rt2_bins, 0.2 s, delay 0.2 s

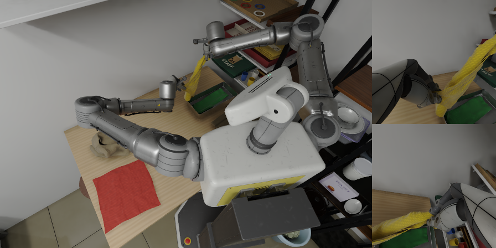R 710 -20 410, 0 -4 -100, 99 -14 0, 0, tips 17 42 135, 25 54 136, 6 52 135, -11 51 131. L 630 123 282, 23 -60 -77, -94 -35 0, 0, tips 17 -41 136, 25 -54 136, 7 -54 137, -11 -51 131. Base. Camera -163 246 1087, 55 -10 -83, -16 -99 2

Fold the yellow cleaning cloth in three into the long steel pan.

0 128 128 128 128 128 128 255 128 128 128 128 128 128 128 128 128 128 128 128 128 128 128 128 128 128 255 128 128 128 128 128 128 128 128 128 128 128 128 128 128 128
